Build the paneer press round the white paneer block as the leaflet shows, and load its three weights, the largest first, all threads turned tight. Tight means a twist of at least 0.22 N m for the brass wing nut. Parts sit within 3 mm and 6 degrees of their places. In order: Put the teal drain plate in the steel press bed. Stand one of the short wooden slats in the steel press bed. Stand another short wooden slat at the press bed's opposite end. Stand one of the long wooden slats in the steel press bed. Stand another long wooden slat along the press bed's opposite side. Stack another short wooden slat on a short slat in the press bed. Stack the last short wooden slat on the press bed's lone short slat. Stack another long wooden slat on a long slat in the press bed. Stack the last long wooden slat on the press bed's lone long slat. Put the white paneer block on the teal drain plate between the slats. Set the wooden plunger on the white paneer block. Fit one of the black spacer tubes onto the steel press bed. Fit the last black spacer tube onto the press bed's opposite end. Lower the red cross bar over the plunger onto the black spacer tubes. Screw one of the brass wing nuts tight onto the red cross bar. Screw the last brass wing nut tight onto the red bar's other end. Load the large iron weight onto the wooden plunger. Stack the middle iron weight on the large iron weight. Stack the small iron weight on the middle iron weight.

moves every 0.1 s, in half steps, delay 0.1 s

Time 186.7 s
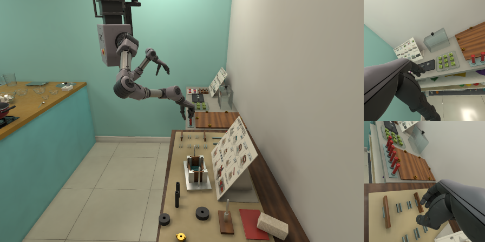C525 R508653594508599491578500562026t515526625i522567625m505567625r489540566l473538560e424584534 L454616764500600500410500456096t515512623i526395624m505394625r484394622l460398603e385621718

hold
hold
R500500500
hold
hold
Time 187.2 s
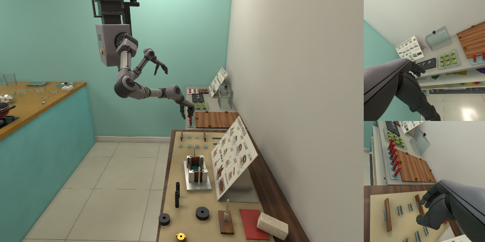C525 R508653596508599491578499563026t515526625i522567625m505567625r489540566l473538560e424584535 L452616765500600500411500455096t515512623i526395624m505394625r484394622l460398603e381621719

hold
R496512504501510501500
R493528510503522503500
R487546518506534503500
R484558521506544503500
R478570526507554504500
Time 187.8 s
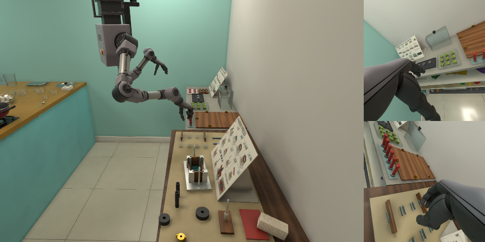C525 R506660598505600493588499548026t515526625i522567625m505567625r489540566l473538560e412601550 L452616765500600500411500455096t515512623i526395624m505394625r484394622l460398603e381621719

R478574529508558503500
R479570528507554502500
R481564523507550502500
R484548518506538500500
R490532512503526500500
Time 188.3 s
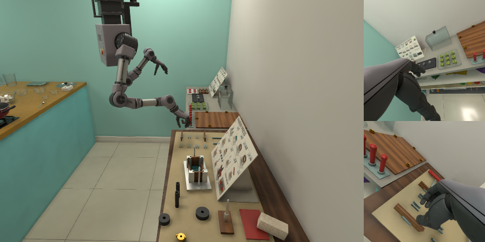C525 R501676605500600499600500506026t515526625i522567625m505567625r489540566l473538560e401615574 L452616765500600500411500455096t515512623i526395624m505394625r484394622l460398603e381621719

R494516505
R499506501500504500500
hold
hold
hold
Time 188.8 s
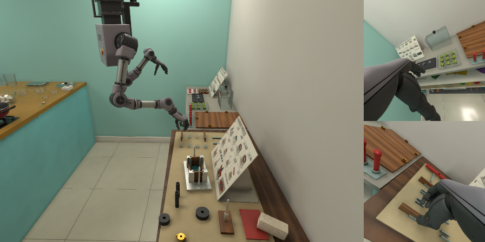C525 R499680606500600500600500494026t515526625i522567625m505567625r489540566l473538560e399617580 L452616765500600500411500455096t515512623i526395624m505394625r484394622l460398603e381621719

hold
R501500499
R503500497
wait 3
R499512501
R499526501
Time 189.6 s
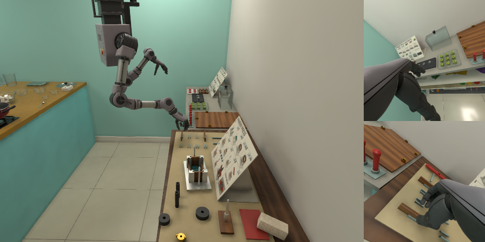C525 R500680606500600500600500495026t515526625i522567625m505567625r489540566l473538560e400617580 L452616765500600500411500455096t515512623i526395624m505394625r484394622l460398603e381621719

R499536501
R500538500
R500534500
R500526500
R500516500
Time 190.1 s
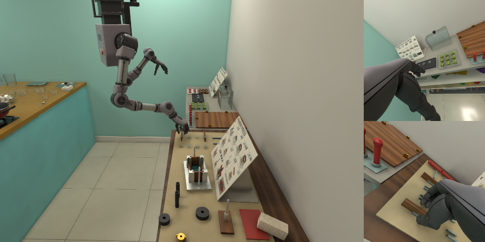C525 R499689606499600500600501495026t515526625i522567625m505567625r489540566l473538560e401618583 L452616765500600500411500455096t515512623i526395624m505394625r484394622l460398603e381621719

hold
hold
hold
Rt500505500i500496500m500496500
Rt500506500i500495500m500495500
Rt500506500i500495500m500495500
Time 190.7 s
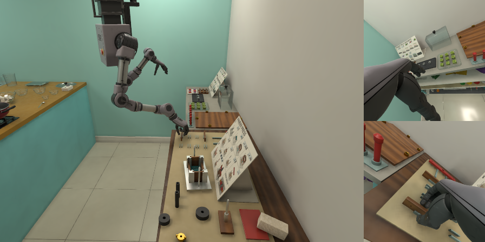C525 R499691606500600500600500495022t515528625i522565625m505565625r489540566l473538560e401618583 L452616765500600500411500455096t515512623i526395624m505394625r484394622l460398603e381621719

Rt500506500i500495500m500495500
Rt500505500i500495500m500495500
Rt500505500i499495500m500495500
Rt500506500i499494500m500495500
Rt500501500i499494500m500494500
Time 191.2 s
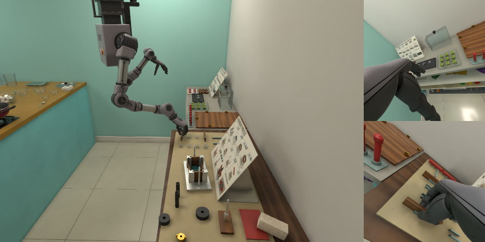C525 R499691606500600500600500495007t515536625i521558626m505558626r489540566l473538560e401618583 L452616765500600500411500455096t515512623i526395624m505394625r484394622l460398603e381621719

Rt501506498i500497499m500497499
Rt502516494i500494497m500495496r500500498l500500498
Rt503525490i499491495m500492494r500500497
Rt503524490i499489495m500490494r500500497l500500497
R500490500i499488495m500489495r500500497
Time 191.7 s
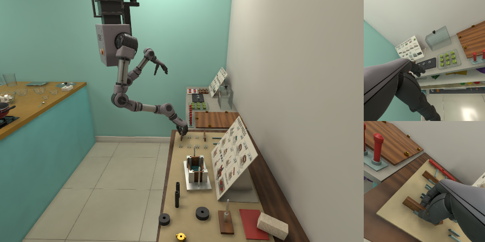C525 R499691606500600500600500495004t515538624i521557625m505557625r489540564l473538558e401618583 L452616765500600500411500455096t515512623i526395624m505394625r484394622l460398603e381621719

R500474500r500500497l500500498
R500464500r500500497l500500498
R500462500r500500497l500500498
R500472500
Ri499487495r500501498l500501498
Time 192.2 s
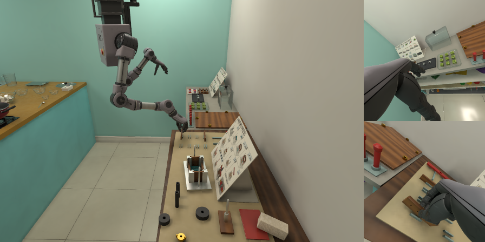C525 R499683606500600500600500495000t515545622i521554624m505552623r489540559l473538554e400617581 L452616765500600500411500455096t515512623i526395624m505394625r484394622l460398603e381621719

R500496500
Ri499491497r500501498l500501498
Rt500493503i500502501m500503502r500499508l500499507
R500498503500502500500t500488503i501506501m500508503r500499509
R501492510t500486502i501509500m500511502l500499505
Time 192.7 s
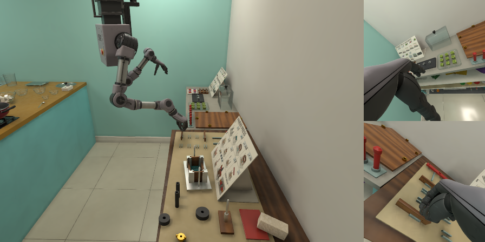C525 R499682606500600500600500494000t515543623i521555625m505553624r489540561l473537556e400617581 L452616765500600500411500455096t515512623i526395624m505394625r484394622l460398603e381621719

R504488516501502499500t500486501i501511500m500512501l500500501
R504490516500502500500i501508500m500509500
R500492511500502500500
Rt500498500
Ri500501500
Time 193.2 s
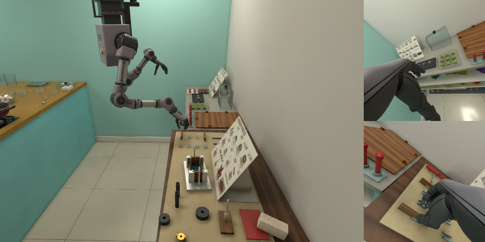C525 R500680610500600500600500492025t515527625i522567625m505567625r489540566l473537559e399618584 L452616765500600500411500455096t515512623i526395624m505394625r484394622l460398603e381621719

hold
hold
R501514501
R501528501
R501536501
R501538501
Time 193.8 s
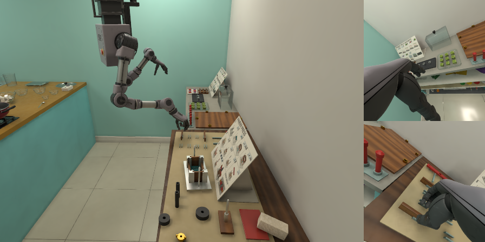C525 R500683610500600500600500493025t515527625i522568625m505567625r489540566l473537559e400618585 L452616765500600500411500455096t515512623i526395624m505394625r484394622l460398603e381621719

R500536500
R500528500
R500516500
hold
R500500500
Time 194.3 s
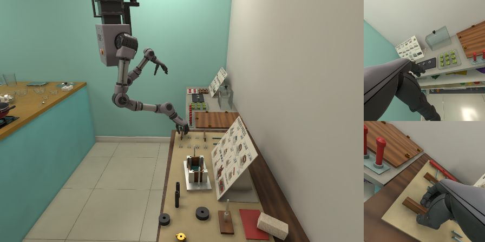C525 R500691610500600500600500493025t515527625i522568625m505567625r489540566l473537559e401619587 L452616765500600500411500455096t515512623i526395624m505394625r484394622l460398603e381621719

hold
Rt500503500i500499500m500498500
Rt500506500i500496500m500495500
Rm500495500
Rt500505500i500496500m500495500
Rt500505500i500496500m500495500
Rt500505500i500496500m500495500
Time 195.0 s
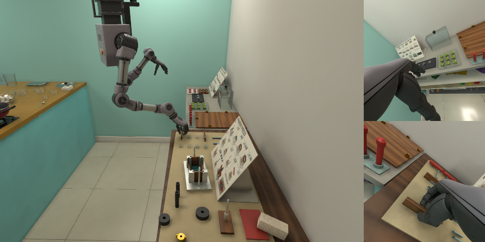C525 R500691610500600500600500493014t515533625i522563625m505561625r489540566l473537559e401619587 L452616765500600500411500455096t515512623i526395624m505394625r484394622l460398603e381621719

Rt500505500i500495500m500494500
Rt500505500i500495500m500494500
Rt500500499i500495500m500500499
Rt500500499i500495500
Rt501510497i500498499m500495498
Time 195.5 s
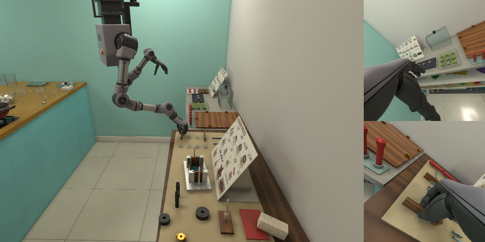C525 R500691610500600500600500493006t515536625i521557626m505557626r489540566l473537559e401619587 L452616765500600500411500455096t515512623i526395624m505394625r484394622l460398603e381621719

Rt502519495i500495498m500490497r500500498l500501498
Rt503526491i499491496m500487495r500500497l500500497
Rt503526489i499489495m500486493r500500497
R500498500t503525490r500500497l500500498
R500484500r500500497l500500498
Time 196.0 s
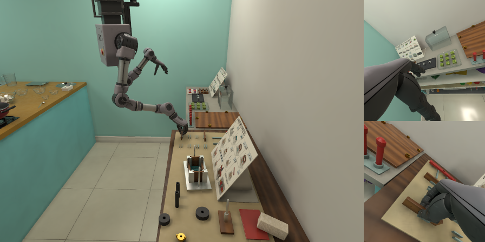C525 R500691610500600500600500493003t514538625i521557625m505557626r489540563l473537556e401619587 L452616765500600500411500455096t515512623i526395624m505394625r484394622l460398603e381621719

R500468500r500500497l500500498
R500462500
R500466500r500501497l500501498
R500478500
hold
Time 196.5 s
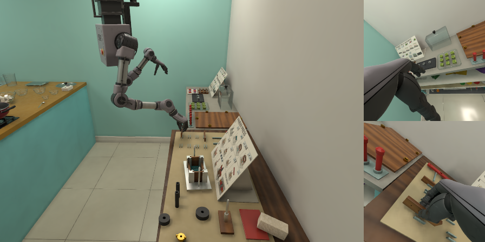C525 R500683610500600500600500493003t515538625i521557625m505556626r488541558l473538553e400618585 L452616765500600500411500455096t515512623i526395624m505394625r484394622l460398603e381621719

Rm500485493r500501498l500501498
hold
R503500497
R509496486
R517492471499498499500
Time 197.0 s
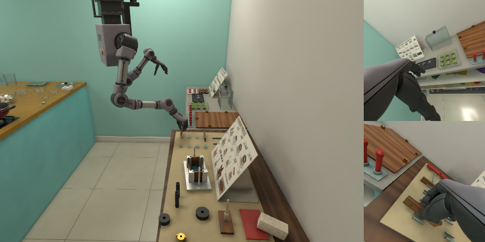C525 R500683609500600500600500493003t515538625i521557625m505556626r488542556l472539551e400618585 L452616765500600500411500455096t515512623i526395624m505394625r484394622l460398603e381621719

R527486447
R536484433499496499500
R541482426499494499500
R538482429
R529486446500496500500
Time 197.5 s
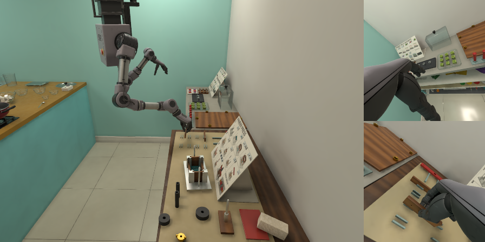C525 R509679594501600499600499496003t515538625i521557625m505556626r488542556l472539551e410612565 L452616765500600500411500455096t515512623i526395624m505394625r484394622l460398603e381621719

R520492465
R511496482
hold
Rm500485492r500501500l500501500
hold
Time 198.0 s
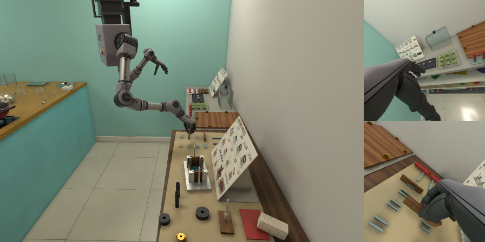C525 R512677588501600500600499497003t515538625i521557625m505556626r488543556l472540551e413609560 L452616765500600500411500455096t515512623i526395624m505394625r484394622l460398603e381621719

B500499500
B495493500
B487483500
R497500494 B477472500
B470462500
B464455500
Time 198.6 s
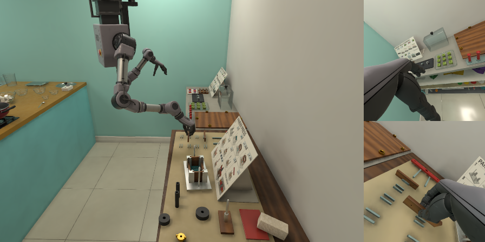C525 R510677578501600500600499497003t515538625i521557625m505556626r488543556l472540551e411609553 L450616755500600500411500455096t515512623i526395624m505394625r484394622l460398603e380620712

B461452500
B461452500
B465456500
Rt503524490i499489496m500484491 B472465500
R503500506500500500500 B480475500
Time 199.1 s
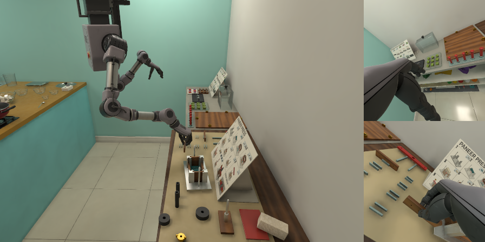C525 R503677545501600499600499497003t515538625i521557625m505556626r488543556l472540551e404609518 L443617723500600500411500455096t515512623i526395624m505394625r484394622l460398603e372621677

B488486500
hold
R501500507
hold
hold
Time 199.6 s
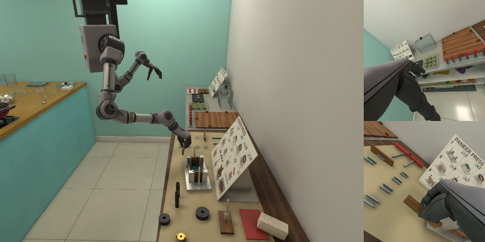C525 R502677541501600499600499497003t515538625i521557625m505555626r488543556l472540551e403609514 L442616719500600500411500455096t515512623i526395624m505394625r484394622l460398603e371621673

hold
hold
R485498490
R468494478500498500500
R446490460500496500500
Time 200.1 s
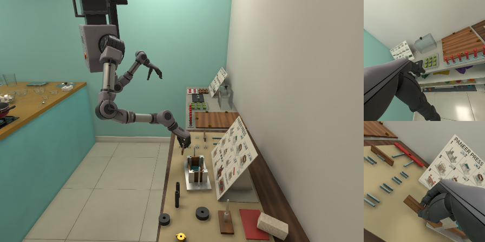C525 R500677540501600499600499497003t515538625i521557625m505555626r488543556l472540551e402608513 L442616719500600500411500455096t515512623i526395624m505394625r484394622l460398603e371621673

R432486448499496499500
R427484437499496499500t501523491
R437482430500494500500
R480478423500494500500
R528476422500494500500
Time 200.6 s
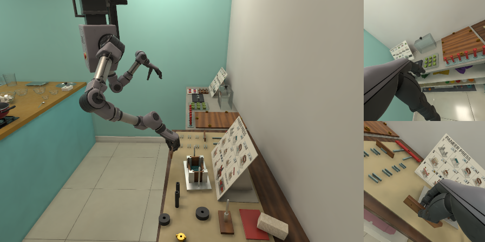C525 R485672522502600498600498502003t515538625i521557625m505555626r488543556l472540551e398583488 L442616718500600500411500455096t515512623i526395624m505394625r484394622l460398603e371620673

R566478430500494500500
R586482439500496500500
R594484451500498500500
R595484455499498499500
R593484457499498499500
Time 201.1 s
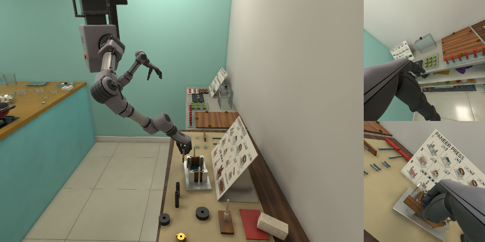C525 R504668508502600499600498506003t515538625i521557625m505555626r488543556l472540551e415573482 L442616719500600500411500455096t515512623i526395624m505394625r484394622l460398603e371621672

R595486455499498499500
R589490458499498499500
R579498465499498499500
R549514479499498499500
R520528492
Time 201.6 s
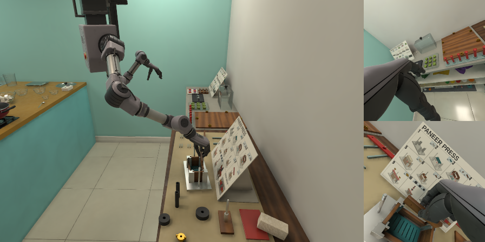C525 R526665498503600499600497508003t515538625i521557625m505555626r488543556l472540551e427580488 L442616719500600500411500455096t515512623i526395624m505394625r484394622l460398603e371621672

R501524499
R500512500
hold
hold
hold
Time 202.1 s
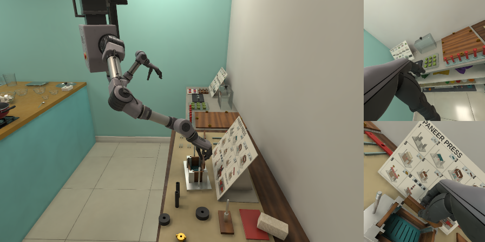C525 R527669497503600498600497508003t515538625i521557625m505555626r488543556l472540551e428586493 L442616719500600500411500455096t515512623i526395624m505394625r484394622l460398603e371621672

hold
R500500503
R498500504
Rm500484491
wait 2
R501500499499498501500
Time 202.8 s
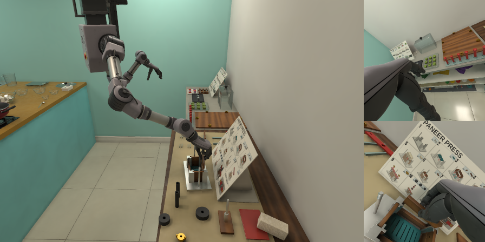C525 R527669498503600498600497508003t515538625i521557625m505555625r488543556l472540551e428586493 L442616719500600500411500455096t515512623i526395624m505394625r484394622l460398603e371621672

R503500500497494503500
R504500499497492503500
R504502499497494503500
R503502497497494503500
R501502499497494503500
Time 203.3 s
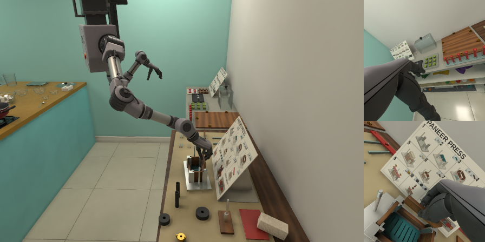C525 R528670497501600496599500514003t515538625i521557625m505555625r488543556l472540551e429586493 L442616719500600500411500455096t515512623i526395624m505394625r484394622l460398603e371621672

R501504499
R500506500
R501506501
R501504501500498500500
R501504501
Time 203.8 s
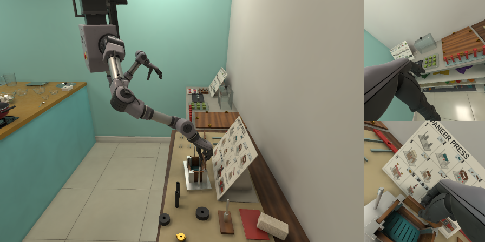C525 R528671497500600495599500516003t515538625i521557625m505555626r488543556l472540551e430587494 L442616719500600500411500455096t515512623i526395624m505394625r484394622l460398603e371621672

R501502501500498500500
R500502503
hold
R497502500500502500500
R499502499
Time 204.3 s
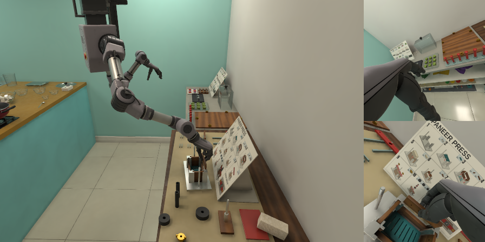C525 R528671498500600495599500517003t515538625i521557625m505555625r488543556l472540551e430588495 L442616719500600500411500455096t515512623i526395624m505394625r484394622l460398603e371621672

R500502500500504500500t500523491m500484490
R500502500
hold
R499504499
R501506499503500500500
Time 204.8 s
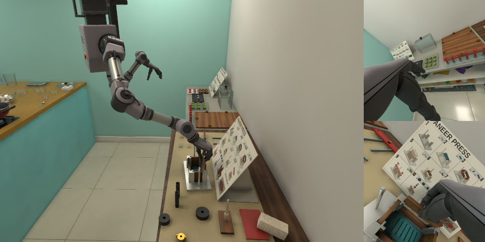C525 R528672498500600495599500515003t514537625i521557625m505555625r488543556l472540551e430589495 L442616719500600500411500455096t515512623i526395624m505394625r484394622l460398603e371621672

R501506499503498500500
hold
hold
hold
R501490499
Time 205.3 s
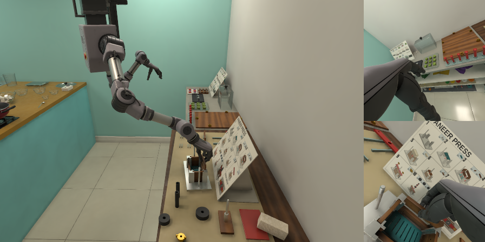C525 R528673498500600496599500516003t515537625i521556625m505554625r488543556l472540551e430589496 L442616719500600500411500455096t515512623i526395624m505394625r484394622l460398603e371621672

R500484497503500500500
R500484497507500502500
R501492499510500502500
R501496499510500502500
R502496496510500502500
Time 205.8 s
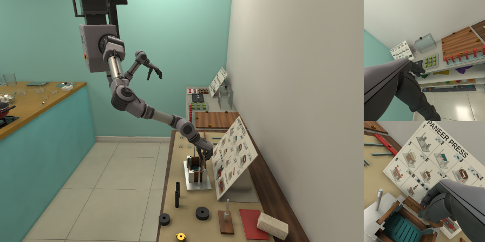C525 R528670497499600502599500515003t514537625i521556625m505554625r488543556l472540551e431585493 L442616719500600500411500455096t515512623i526395624m505394625r484394622l460398603e371621672

R502496496508500503500
R501496499507500502500
hold
hold
hold
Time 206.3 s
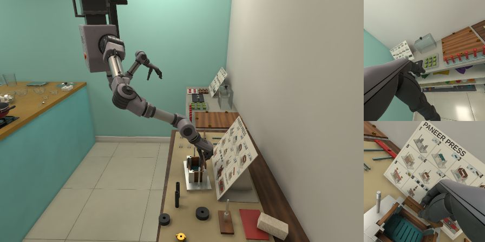C525 R528669497498600507599501516003t514537625i521556625m505554625r488543556l472540551e433583492 L442616719500600500411500455096t515512623i526395624m505394625r484394622l460398603e371621672

R500500500499500501500
R500500500494500503500
R501500501491500503500
R500502503491500503500
R500504503
R501506501497498503500
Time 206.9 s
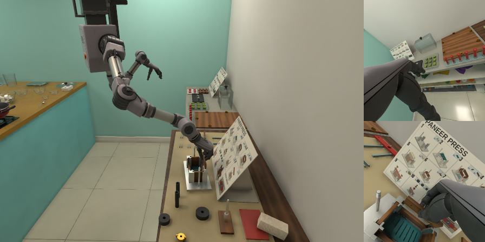C525 R528670497496600501599503515003t514537625i521556625m505554625r488543556l472540551e432585494 L442616719500600500411500455096t515512623i526395624m505394625r484394622l460398603e371621672

R500506500
R497504500
R496502498499502499500
R497502500
R500502503
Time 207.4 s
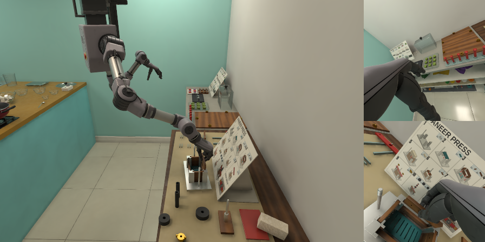C525 R527671497496600500599504515003t514537625i521556625m505554625r488543556l472540551e432586494 L442616719500600500411500455096t515512623i526395624m505394625r484394622l460398603e371621672

R500502503500502500500
hold
R500502503
hold
hold
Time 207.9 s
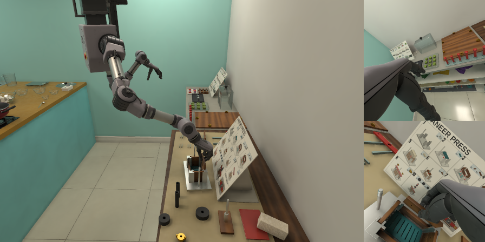C525 R527671497496600500599504514003t514537625i521556625m505554625r488543556l472540551e432587495 L442616719500600500411500455096t515512623i526395624m505394625r484394622l460398603e371621672

R501500499500498500500
R503502500
R503502500500498500500
R500502500501498501500
hold
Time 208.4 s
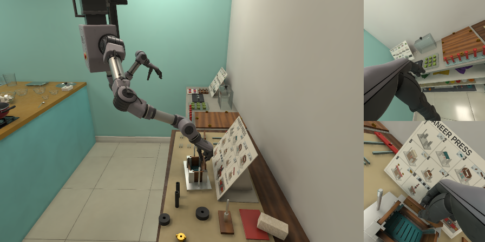C525 R528672498496600500599504516003t514537625i521556625m505554625r488543556l472540551e433587495 L442616719500600500411500455096t515512623i526395624m505394625r484394622l460398603e371621672

R500500500500498500500
R501502501
R500502500500498500500
R500502500
R501502499501500499500
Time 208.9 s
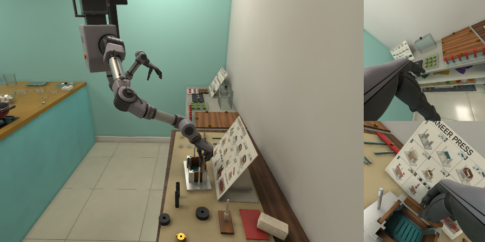C525 R528672498495600500598504517003t514537625i521556625m505554625r488543556l472540551e433587495 L442616719500600500411500455096t515512623i526395624m505394625r484394622l460398603e371621672

R500504500503502500500
R499504499503504500500
hold
hold
hold
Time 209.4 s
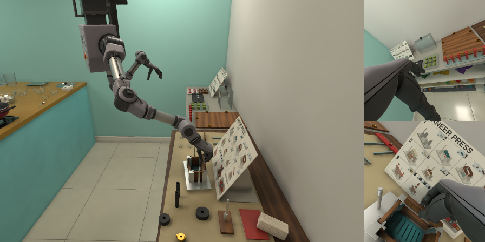C525 R528673497496600502599504516003t514537625i521556625m505554625r488543556l472540551e433588496 L442616719500600500411500455096t515512623i526395624m505394625r484394622l460398603e371621672

R501514499503500500500t502524490i499490496
R500528497
R500532500
R500526500
R501516499
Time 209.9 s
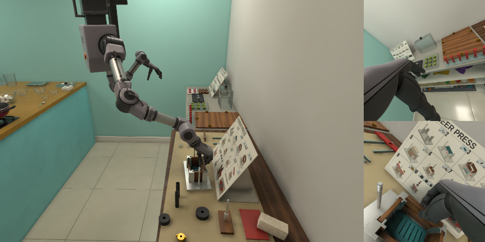C525 R528677497495600504599504516003t515537625i521556625m505554625r488543556l472540551e434591499 L442616719500600500411500455096t515512623i526395624m505394625r484394622l460398603e371621672

hold
hold
hold
Rt500512496i500495498m500492496
R500498500t499500500i500499500m500499500
Rt500499500i500501500m500501500
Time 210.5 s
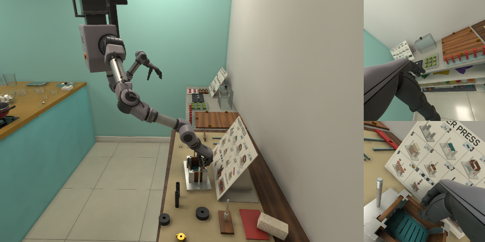C525 R528679497495600503599504516004t515536625i521556625m505554625r488543556l472540551e435592501 L442616719500600500411500455096t515512623i526395624m505394625r484394622l460398603e371621672

R500494500i500501500
R500484500i500501500m500501500
R500470500t500500499i500501500
R500456503t500496500i500505500m500505500
R501448513t500491499i501508500m500510499r500498504l500499504
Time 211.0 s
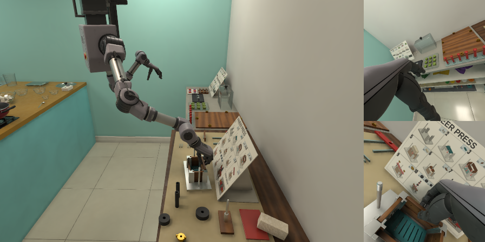C525 R528676497496600503599504516008t515534625i521558625m505557625r488543556l472540551e434590498 L442616719500600500411500455096t515512623i526395624m505394625r484394622l460398603e371621673

R504454545500502500500t500491499i501510500m500510500r500497506
R509468580500504500500t500495499i501506500r500497507l500499505
R511484602501506499500i500502500r500499506l500499504
R513494605501506499500l500499504
R513500608499506499500
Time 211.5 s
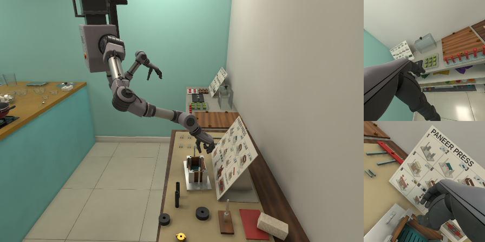C525 R529666511496600503599503513027t515526624i522568625m505567625r489540564l473539557e431589496 L442616719500600500411500455096t515512623i526395624m505394625r484394622l460398603e371621672

R513500608499506499500
R513500608499506499500
R513500605499506499500
R513500608499506499500
R512500607499506499500
